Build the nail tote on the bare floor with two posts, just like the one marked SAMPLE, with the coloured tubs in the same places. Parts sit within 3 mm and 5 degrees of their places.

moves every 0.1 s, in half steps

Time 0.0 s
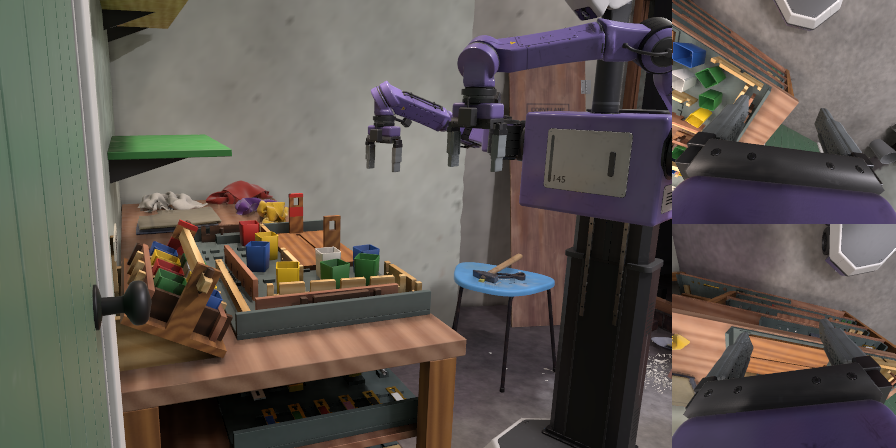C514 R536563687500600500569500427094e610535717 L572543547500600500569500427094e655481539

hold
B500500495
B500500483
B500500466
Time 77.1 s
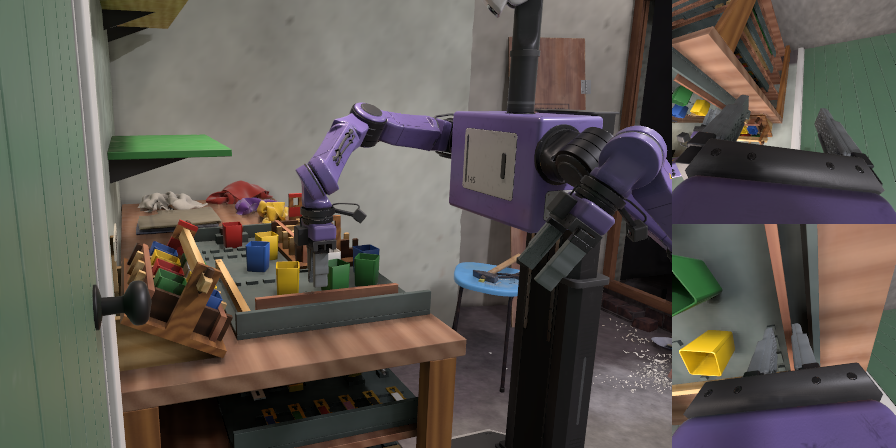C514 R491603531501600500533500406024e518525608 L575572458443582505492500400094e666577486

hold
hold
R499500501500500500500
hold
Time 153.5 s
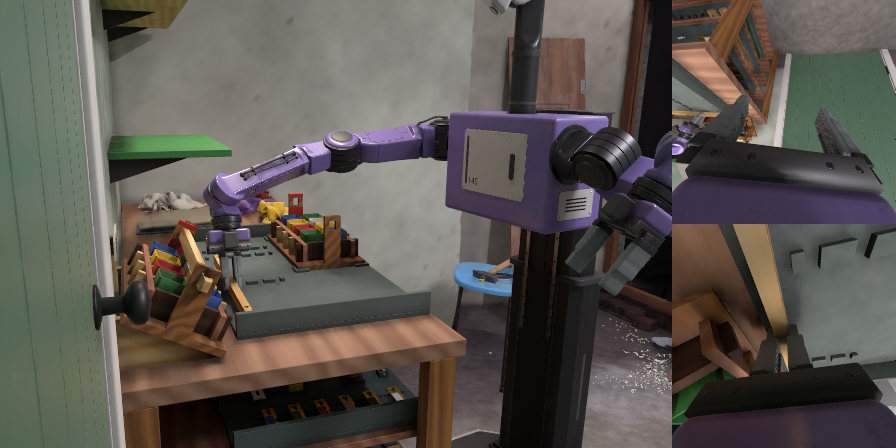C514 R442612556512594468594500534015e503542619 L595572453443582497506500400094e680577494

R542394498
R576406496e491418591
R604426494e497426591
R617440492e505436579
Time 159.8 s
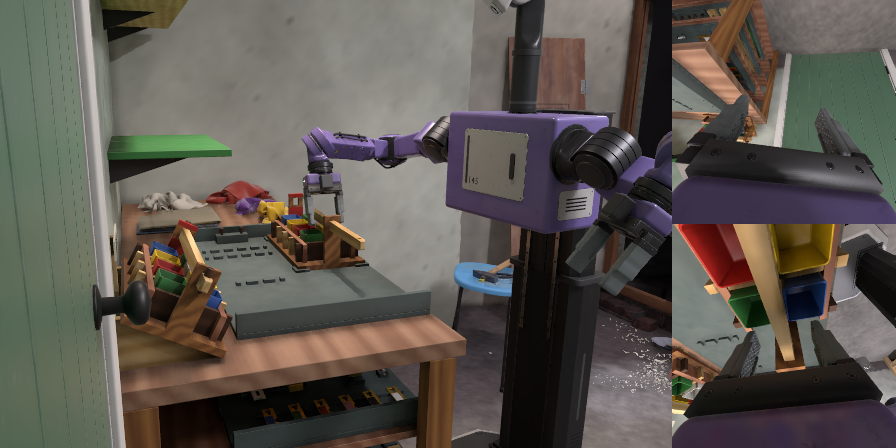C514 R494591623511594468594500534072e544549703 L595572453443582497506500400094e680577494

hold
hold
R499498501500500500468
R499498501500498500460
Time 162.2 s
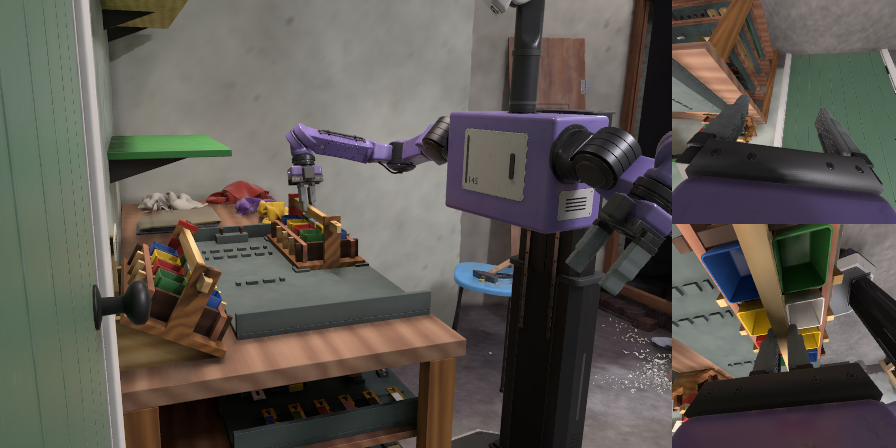C514 R480591662512594468594500534015e552554704 L595572453443582497506500400094e680577494

R489500530
R493500520
R496500510
R499500504
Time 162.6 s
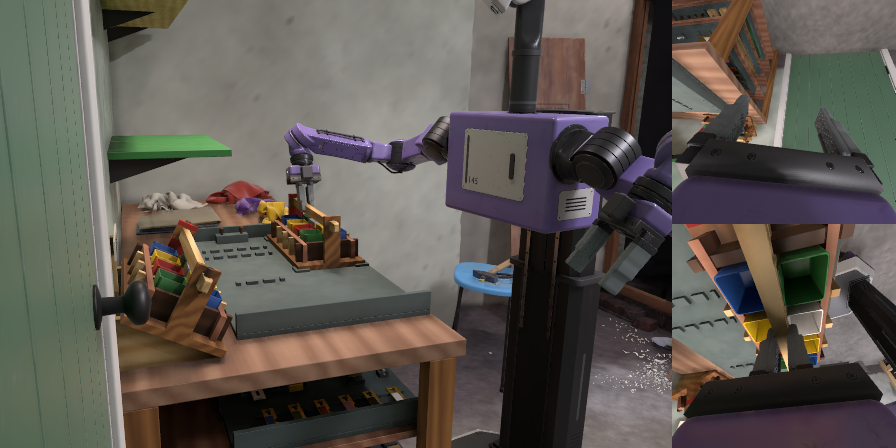C514 R479591665512594468594500534015e552554705 L595572453443582497506500400094e680577494

hold
hold
hold
R500500500500500500514
R500500500500500500509
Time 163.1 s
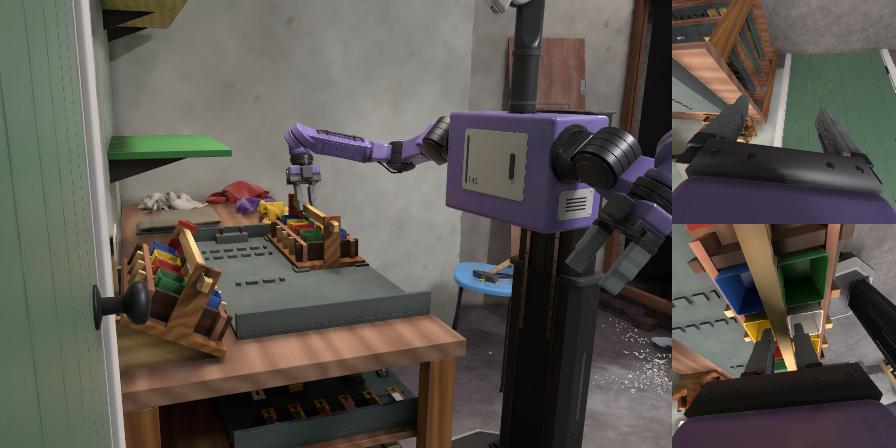C514 R479591665511594468594500534029e552554704 L595572453443582497506500400094e680577494

hold
hold
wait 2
R501474499
R494448500503498500500
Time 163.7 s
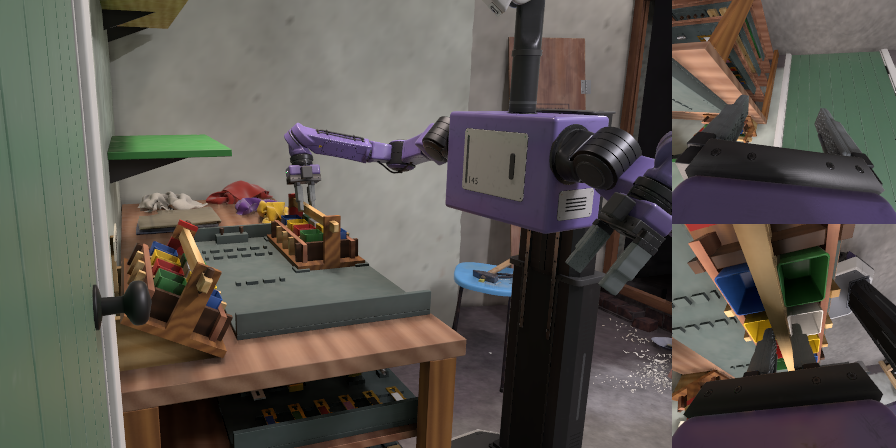C514 R479590665512594468594500534024e552553705 L595572453443582497506500400094e680577494

R465436509510494504500
R427450518519490509505
R394484526528486514500
R377518530532482518497
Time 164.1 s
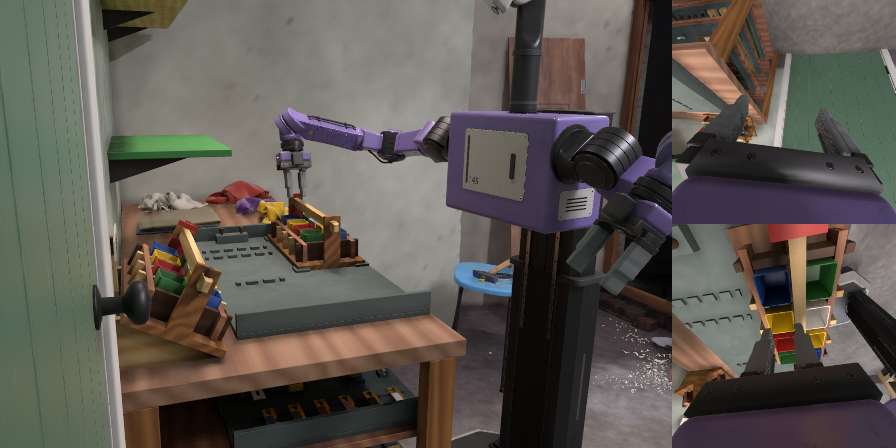C514 R471581667510596475593500538029e542544703 L595571453443582497506500400094e680577494

R373544532534482519500
R374554533534482519500
R376560534534482519500
R377564533532482521500
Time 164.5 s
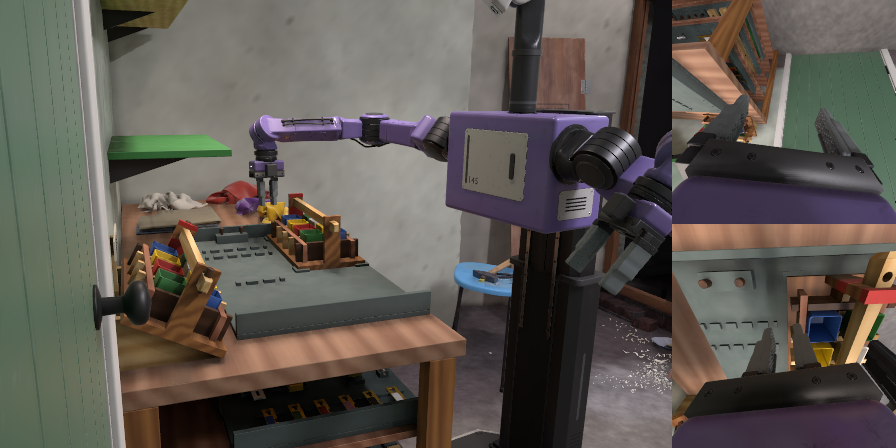C514 R446590673501600498587500549026e527530693 L595571453443582496506500400094e680577494

R388576529531484519500
R409582524525488517500
R443562516516492512500
R472534510
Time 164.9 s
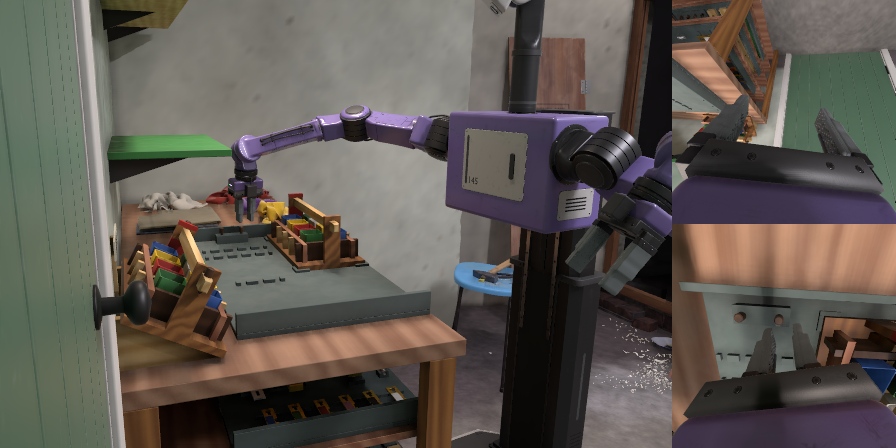C514 R430602677493599512583499556026e514528679 L595572453443582497506500400094e680577494

R490510505503498505500
hold
hold
hold
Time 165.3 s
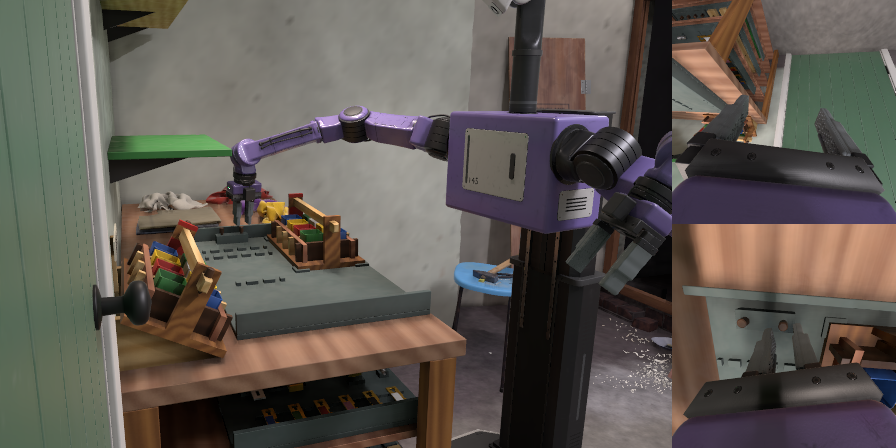C514 R428604678490598514582500557026e514528679 L595571453443582497506500400094e680577494

hold
R501520501
R501536501
R500536500
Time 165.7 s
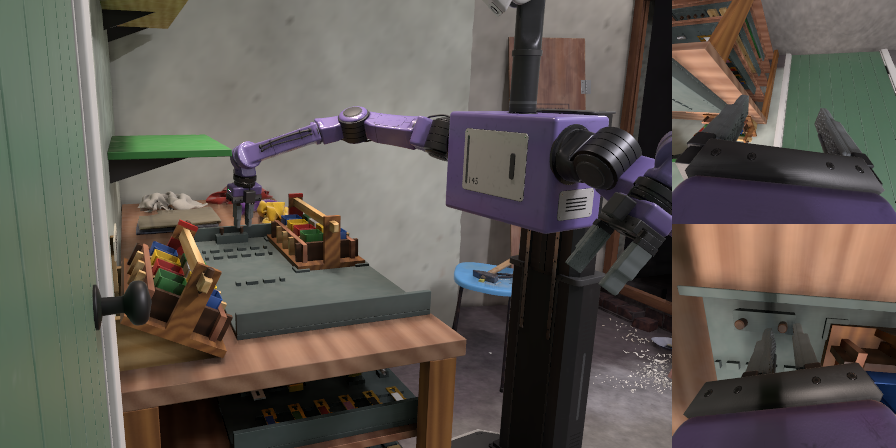C514 R428607678490598514582500557026e514529678 L595572453443582497506500400094e680577494

hold
R499504499
hold
R501500501500500500481
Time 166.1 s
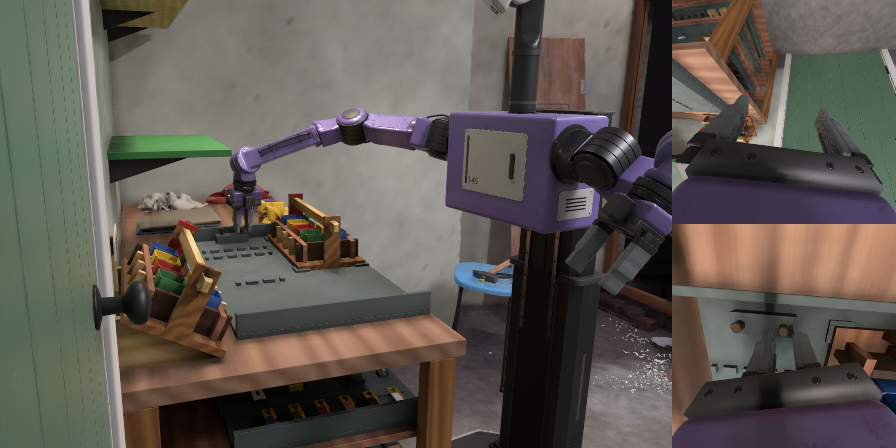C514 R428609678490598514582500557026e513530678 L595572453443582497506500400094e680577494

hold
hold
hold
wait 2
R500470500
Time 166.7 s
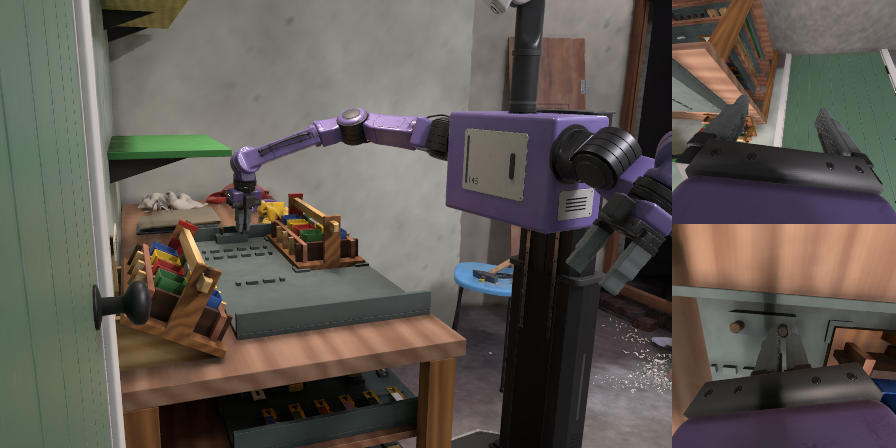C514 R428609678490598514582500557013e513530678 L595572453443582497506500400094e680577494

R503440497
R517416481
R540416461500504500500
R563430438500506500500e546494554
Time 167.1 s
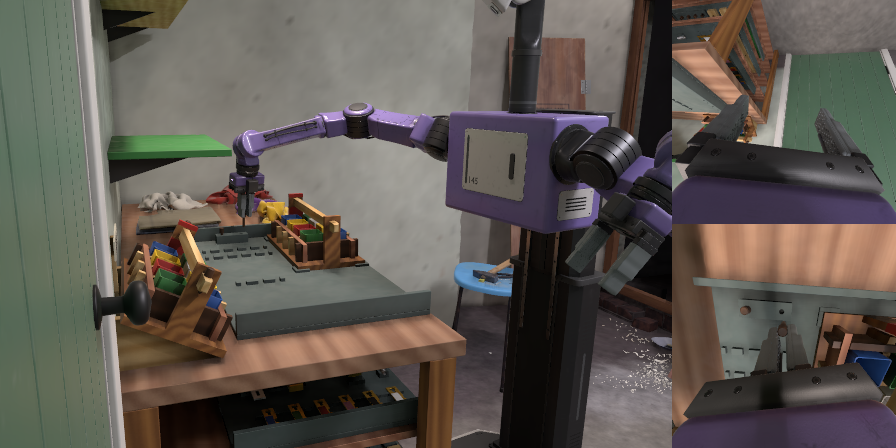C514 R431597675489598514583501556013e517525683 L595572453443582497506500400094e680577494

R578446425499508499500e545504551
R584458417500508497500e538514542
R586462416500510497500e533508532
R587462417500510497500e524512524
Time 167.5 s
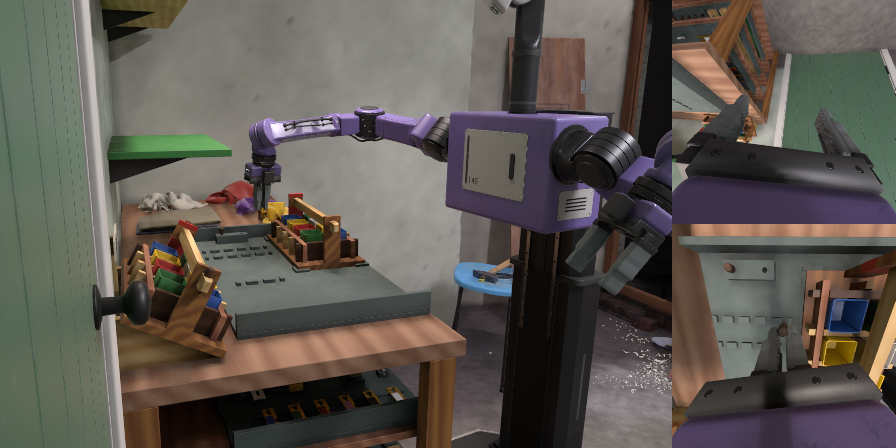C514 R447587659490598515586501551013e525527691 L595571453443582497506500400094e680577494

R589462415500510497500
R589462415500508497500
R586462416500508497500
R586464416500510497500
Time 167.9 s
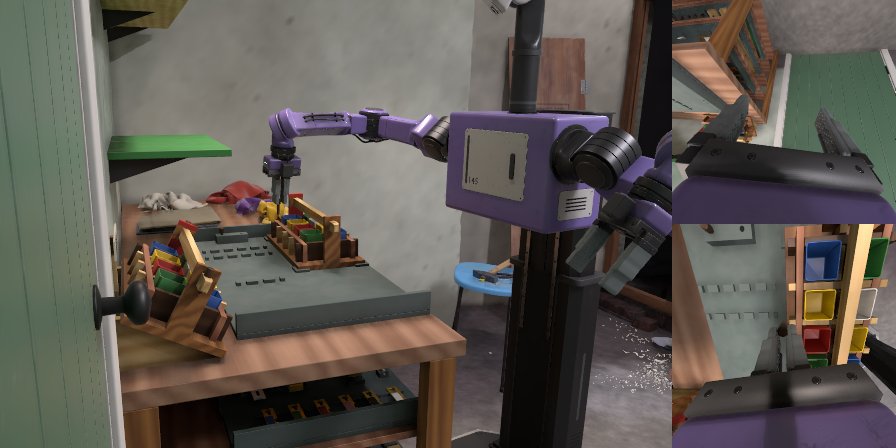C514 R462580644491598515588501547013e528528694 L595571453443582497506500400094e680577494

R587464414500510497500
R589464415500510497500
R589462415500508497500
R589462415500508497500
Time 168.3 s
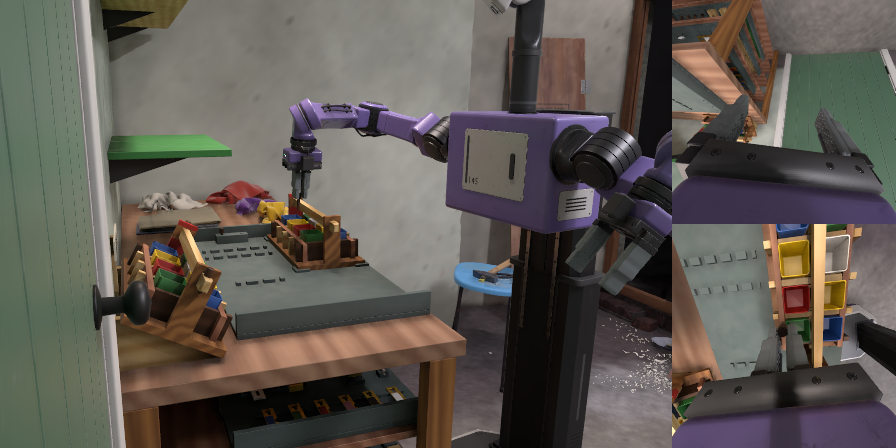C514 R477574629492598516591501542013e527524692 L595572453443582497506500400094e680577494

R587464414499508499500
R587468414499510499500
R587476417499510499500
R579504426500508497500e479452454
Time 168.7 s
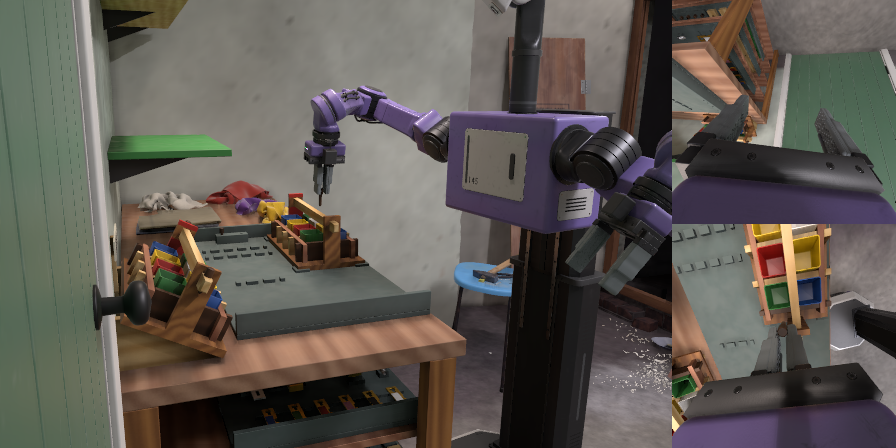C514 R492568614492598516593501536013e524513686 L595572453443582497506500400094e680577494

R566534438498506496500
R542540459498504496500
R520524480
hold
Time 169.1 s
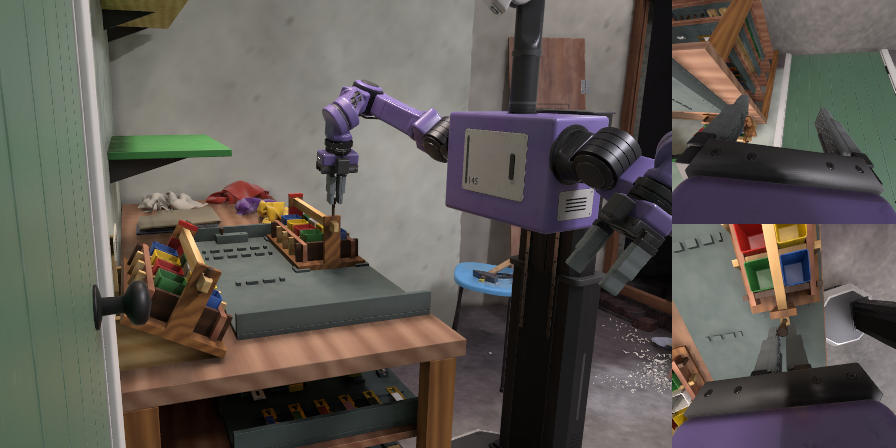C514 R499573608494598516594500534013e521509680 L595572453443582497506500400094e680577494

R503502500
hold
hold
hold
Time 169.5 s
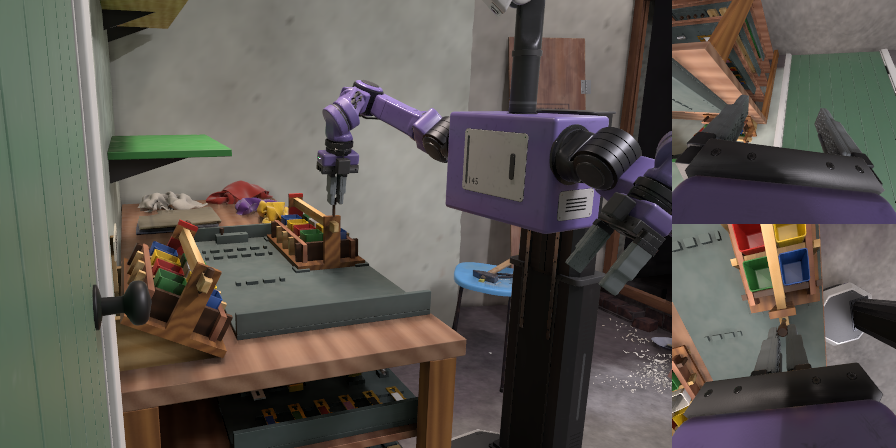C514 R499574608494599516594500534013e521509680 L595572453443582497506500400094e680577494

R500512500
R500524500503500500500
R501528499
R501524499
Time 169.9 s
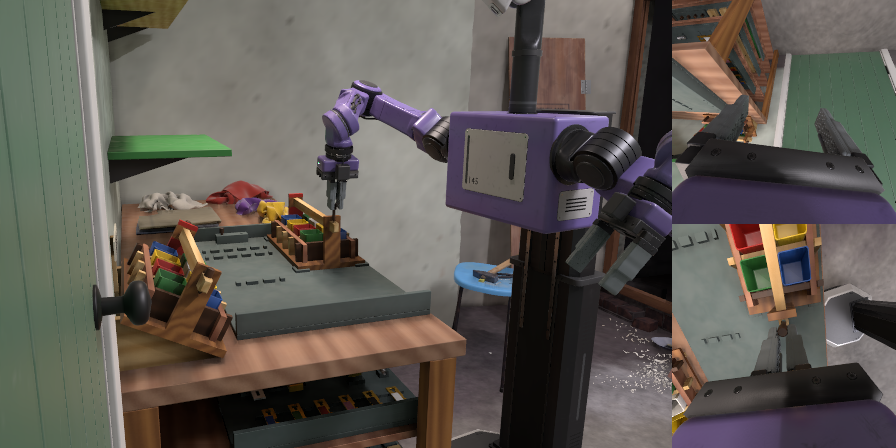C514 R499577608495598517594499534013e520509679 L595571453443582497506500400094e680577494

R500526500
R500532500
R500538500
R500538500
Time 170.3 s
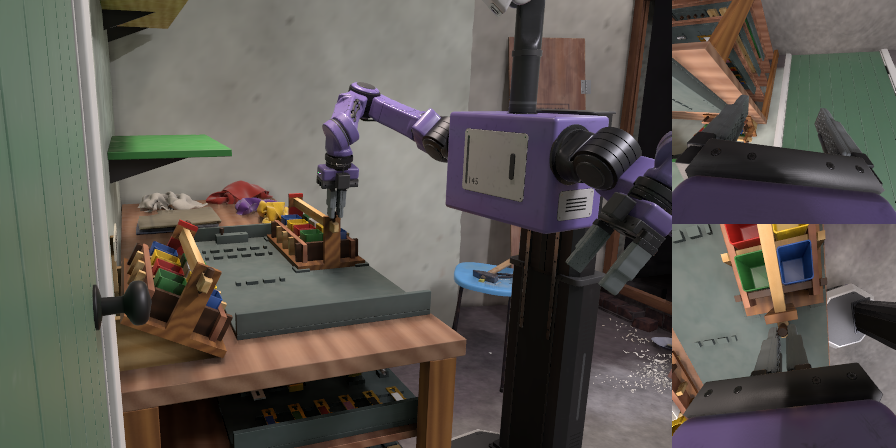C514 R499582607495598517594499534013e519511678 L595571453443582497506500400094e680577494

R500526500
hold
hold
R501502501500500500515
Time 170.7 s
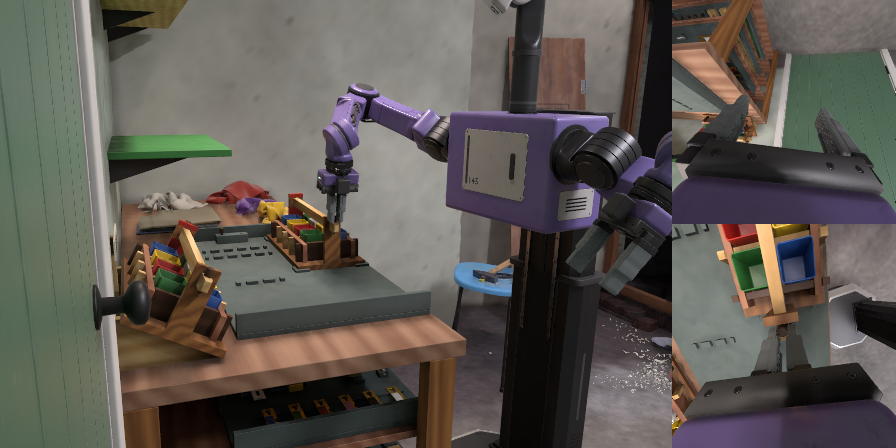C514 R499585607494598517594499534013e518511678 L595572453443582497506500400094e680577494

R500502500500500500509
hold
hold
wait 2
R500482500
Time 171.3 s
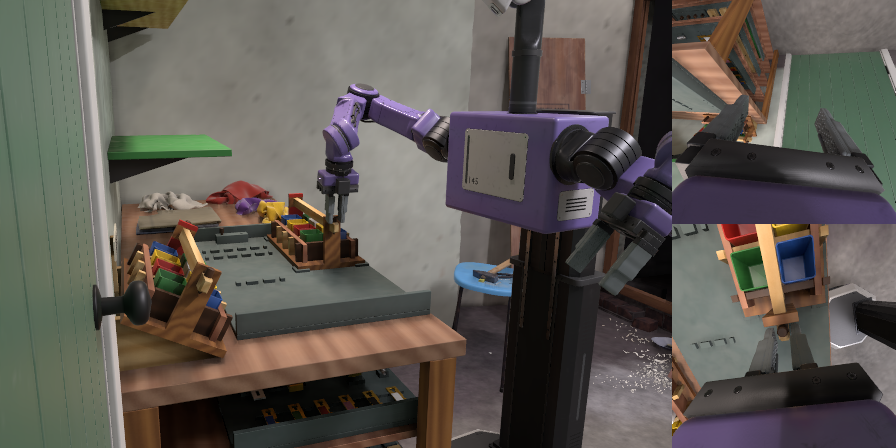C514 R499586607494598517594499534022e518511678 L595572453443582497506500400094e680577494

R496464504500502500500
R473448521494512500500e520510531
R447450544490524502500
R422470564485536505500
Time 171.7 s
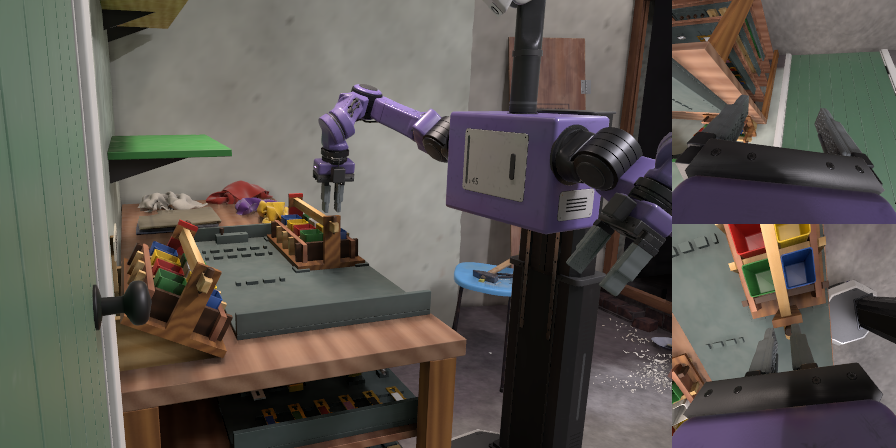C514 R496578610495599515596501528022e521513683 L595572453443582497506500400094e680577494

R408494576485540505504
R403514579483542507500
R401524578483542507500
R401528578483544507500
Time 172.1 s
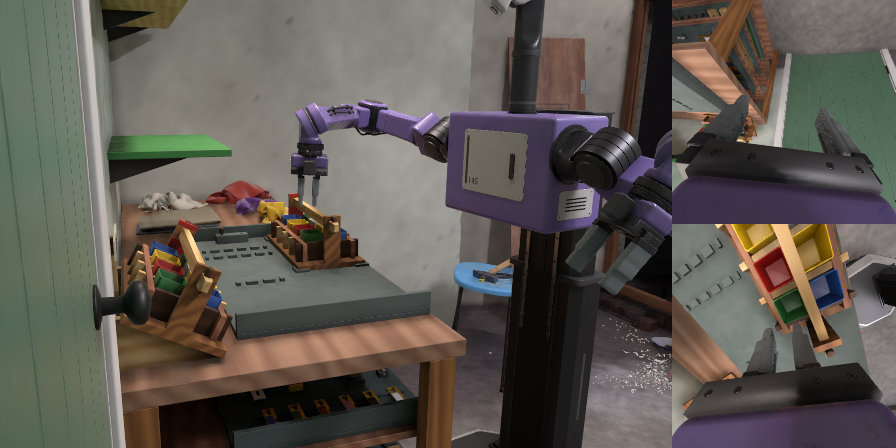C514 R479578624494600505600506503026e527524692 L595571453443582497506500400094e680577494

R401530578483544507500
R400532580483544507500
R400534580482544508500
R399534581482544508500
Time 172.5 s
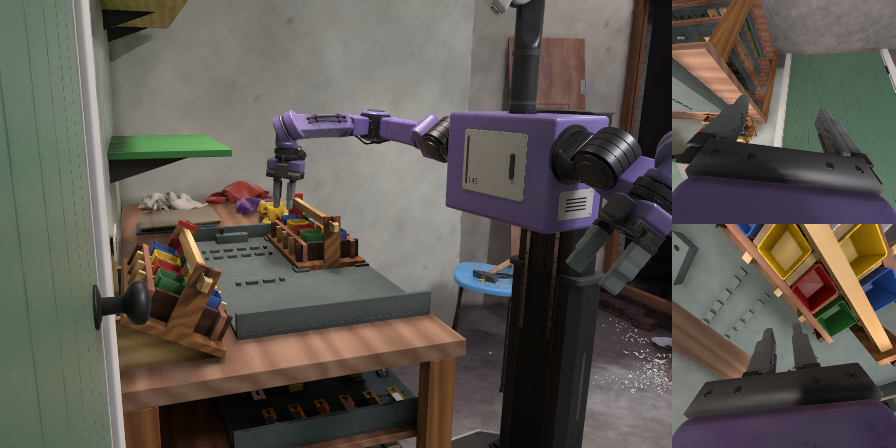C514 R461584638491600496597508475026e529530695 L595571453443582497506500400094e680577494

R399532581482544508500
R399532581483542507500
R399530581483542507500
R399530581484544509500
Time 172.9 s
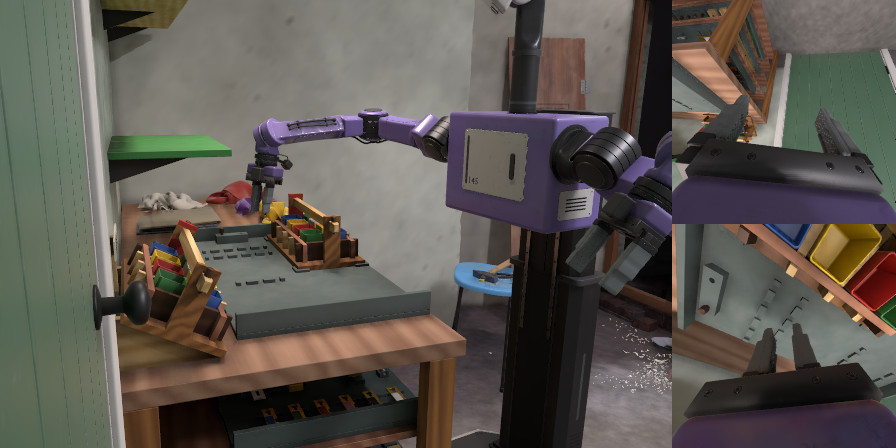C514 R446589651487599489588507453026e527528693 L595571453443582497506500400094e680577494

R399530581484544509500
R399530581484544509500e452492455
R397534580482542508500
R405548574485540508500
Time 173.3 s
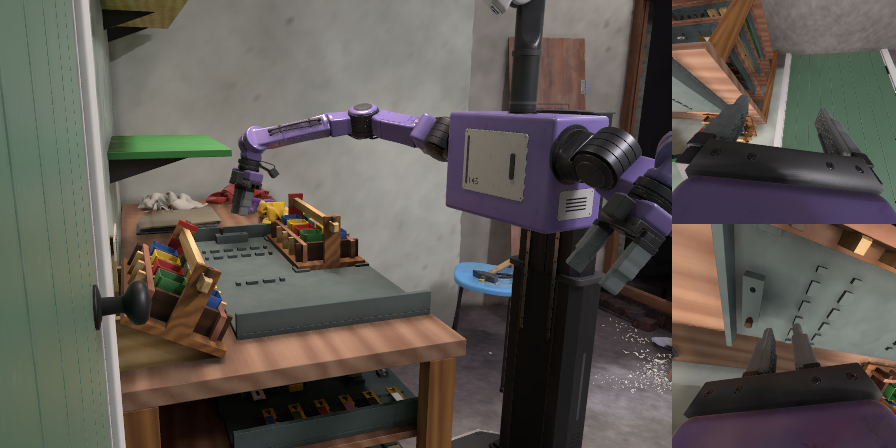C514 R426595667478596482570502428026e519526685 L595571453443582497506500400094e680577494

R417558563488534508500
R444548542492524506500
R471526520
R490508505
